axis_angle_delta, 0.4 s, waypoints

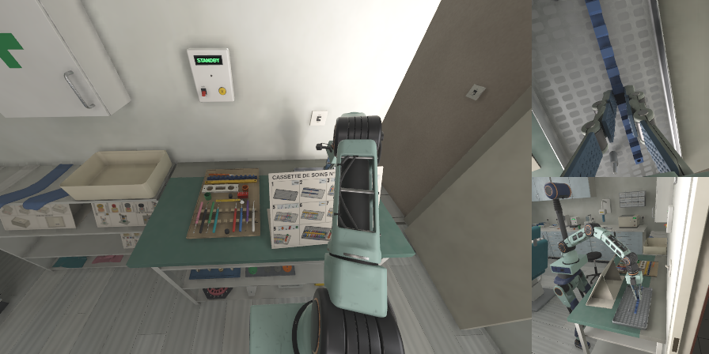R 683 -217 55, 16 1 -99, 99 0 16, 14. Base. Camera 2 132 682, 72 -3 -69, -4 -100 0

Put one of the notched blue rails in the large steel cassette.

position: 0.0 0.0 -0.4; rotation: 0.12 0.92 -0.38 0.1; gripper: 0.8
base: 0.0 0.0 0.0
